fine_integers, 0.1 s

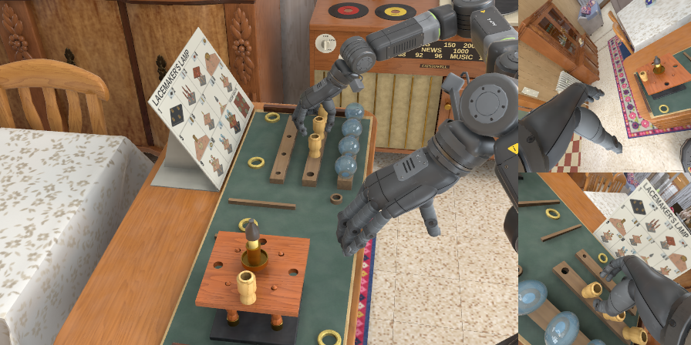R 391 -481 118, 0 0 -100, 100 0 0, 46, tips 15 16 124, 24 77 126, 6 77 125, -10 40 66, -22 39 60. L 378 244 433, 0 0 -100, -100 0 0, 96, tips 15 12 123, 21 -106 124, 4 -106 125, -13 -107 122, -28 -104 102. Base. Camera 545 818 994, 0 -79 -61, -100 4 -6
39134,-48120,11789,22166,22243,-16,4563,1478,1641,12445,2373,7716,12570,597,7693,12515,-1001,3997,6555,-2160,3908,5961,37831,24377,43278,-22212,22195,-4,9600,1507,1198,12309,2108,-10567,12423,399,-10621,12530,-1253,-10688,12155,-2813,-10439,10221,0,0,0

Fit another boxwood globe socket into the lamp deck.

39270,-47926,11793,22167,22243,-12,4525,1495,1707,12445,2370,7720,12568,594,7696,12512,-1003,4001,6537,-2099,3905,5914,37833,24365,43277,-22222,22204,-4,9600,1507,1198,12309,2108,-10566,12423,399,-10620,12530,-1253,-10688,12155,-2813,-10439,10221,2,-12,-1
